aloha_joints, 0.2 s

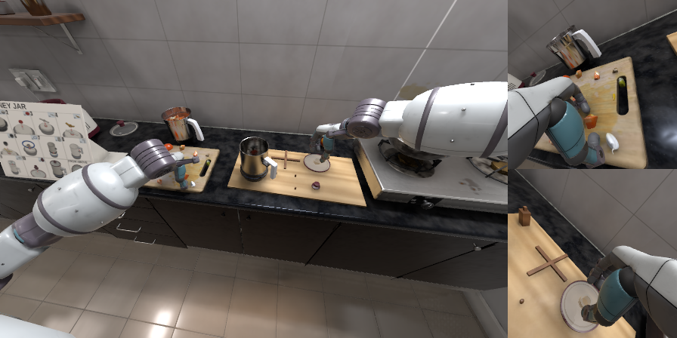R joints 130 47 -120 105 64 -41 53, 783 -164 75, 0 0 -100, 94 35 0, 46, tips 21 25 153, 34 91 154, 9 91 155. L joints 39 58 -21 129 25 -92 70, 602 370 15, 1 0 -100, -86 -51 -1, 27, tips 24 -25 133, 25 -91 134, 9 -54 93. Torso joints 441. Base. Head 10 47. Camera 213 14 545, 67 12 -73, 17 -99 0
[0.687, 1.016, -0.368, 2.252, 0.444, -1.613, 1.220, 0.23, 0.024, -0.025, 0.133, 0.025, -0.091, 0.134, 0.009, -0.054, 0.093, 2.273, 0.819, -2.086, 1.826, 1.110, -0.717, 0.919, 0.38, 0.021, 0.025, 0.153, 0.034, 0.091, 0.154, 0.009, 0.091, 0.155, 0.441, 0.000, 0.000, 0.000, 0.173, 0.818]

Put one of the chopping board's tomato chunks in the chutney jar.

[0.687, 1.014, -0.371, 2.248, 0.446, -1.614, 1.218, 0.18, 0.024, -0.029, 0.133, 0.025, -0.087, 0.135, 0.009, -0.054, 0.093, 2.274, 0.819, -2.086, 1.825, 1.111, -0.718, 0.919, 0.39, 0.021, 0.025, 0.153, 0.034, 0.091, 0.154, 0.009, 0.091, 0.155, 0.441, 0.000, 0.000, 0.000, 0.173, 0.817]
